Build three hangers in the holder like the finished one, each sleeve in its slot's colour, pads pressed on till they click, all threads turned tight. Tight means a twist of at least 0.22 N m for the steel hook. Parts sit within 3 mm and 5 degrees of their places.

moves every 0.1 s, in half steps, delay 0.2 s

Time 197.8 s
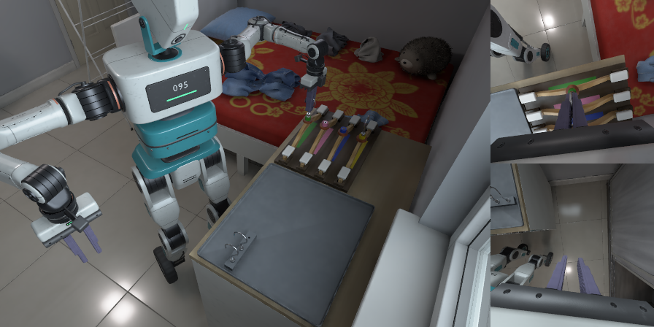C545 R399695357500600500428500431026e334635394 L562717541500600500569500573003e508652593

L500500500500606500500e497496503
L500500500500606500500
L500500500500604500500e497498503
L500500500500604500500
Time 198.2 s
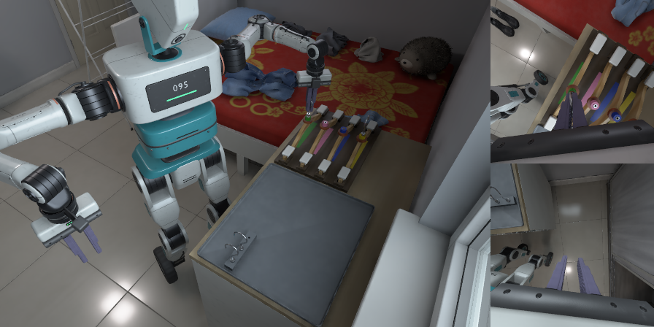C545 R399695357500600500428500431026e334636394 L562717541500600500600500491003e508650593

L500500500500606500500e499496501
L500500500500606500500
L500500500500606500500e500496500
L500500500500606500500
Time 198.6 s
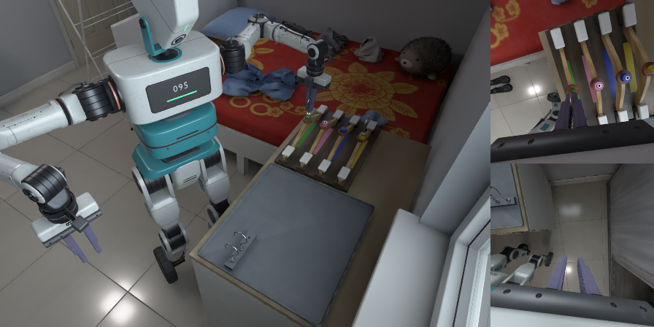C545 R399695357500600500428500431026e334636394 L562717541500600500562500422003e508648593

L500500500500604500500e500496500
L500500500500604500500
L500500500500598500540e500498500
L500500500500562500540
